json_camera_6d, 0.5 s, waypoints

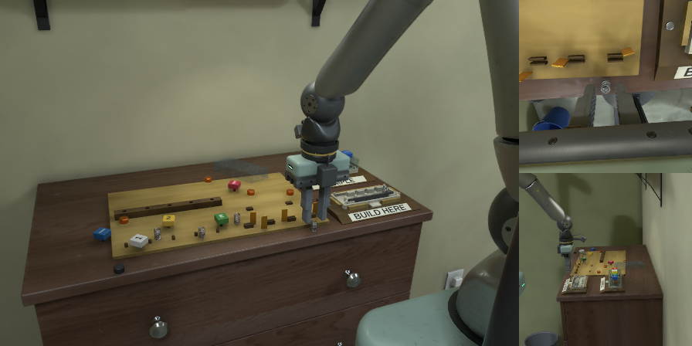R 107 80 851, -2 92 38, 93 -13 35, 23. Base. Camera 433, 2 -92 -38
{"arm": {"position": [0.107, 0.080, 0.851], "rotation": [-0.375, -0.360, 0.854, 0.927, -0.129, 0.353], "gripper": 0.023}, "base": [0.000, 0.000, 0.000]}

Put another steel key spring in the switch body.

{"arm": {"position": [0.106, 0.091, 0.856], "rotation": [-0.376, -0.360, 0.854, 0.927, -0.129, 0.353], "gripper": 0.023}, "base": [0.000, 0.000, 0.000]}
